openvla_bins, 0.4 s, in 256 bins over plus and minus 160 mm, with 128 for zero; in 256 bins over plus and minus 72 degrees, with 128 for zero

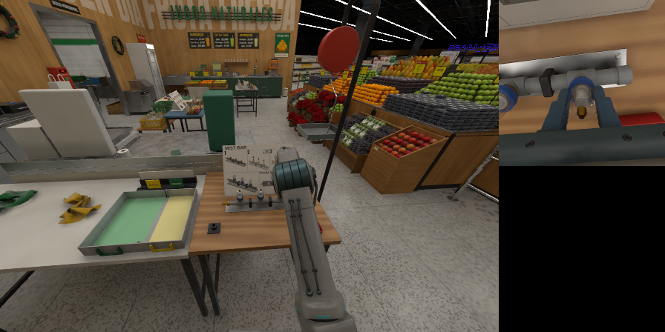R 170 139 896, 0 85 53, 100 -2 4, 30. Camera 691, 0 -85 -53

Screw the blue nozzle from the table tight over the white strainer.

128 128 128 129 128 128 95
